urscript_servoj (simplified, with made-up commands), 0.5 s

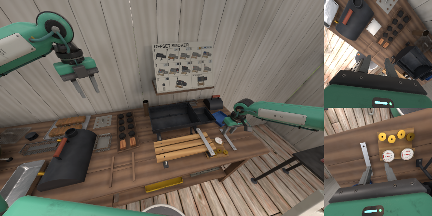R joints 101 54 -122 96 -86 66 23, 594 -362 112, -1 0 -100, -28 96 0, 40. L joints 118 64 -91 112 -69 108 -79, 478 337 437, 0 0 -100, 76 -65 -1, 42. Torso joints 637. Base. Head 6 41. Camera 139 9 676, 75 8 -66, 10 -99 0
right: servoj([1.7542, 0.9360, -2.1338, 1.6736, -1.4929, 1.1530, 0.4068])
right: rq_move(162)
left: servoj([2.0667, 1.1125, -1.5903, 1.9587, -1.1979, 1.8785, -1.3758])
left: rq_move(157)
set_torso([0.637])
set_base([0.000, 0.000, 0.0000])
set_head([0.1032, 0.7154])

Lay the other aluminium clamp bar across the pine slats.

right: servoj([1.6935, 0.9468, -2.1476, 1.5369, -1.4811, 1.0994, 0.2845])
left: servoj([2.0675, 1.1126, -1.5900, 1.9588, -1.1971, 1.8796, -1.3756])
set_base([0.000, 0.000, -0.0002])
set_head([0.1020, 0.7159])
